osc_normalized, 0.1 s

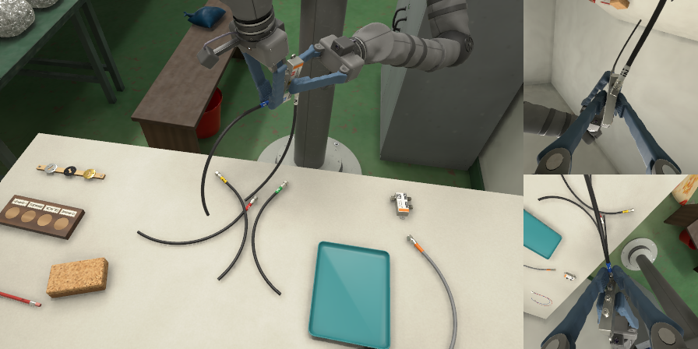R 661 -77 269, -14 11 -98, -65 -76 0, 8. L 633 -42 292, 75 -64 13, 66 73 -20, 16. Camera 1228 13 753, -61 -13 -78, -16 99 -4

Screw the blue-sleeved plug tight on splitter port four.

[0.000, 0.000, 0.000, 0.000, 0.000, 0.000, 0.64, 0.000, 0.000, 0.000, 0.000, 0.000, 0.000, 1.00]
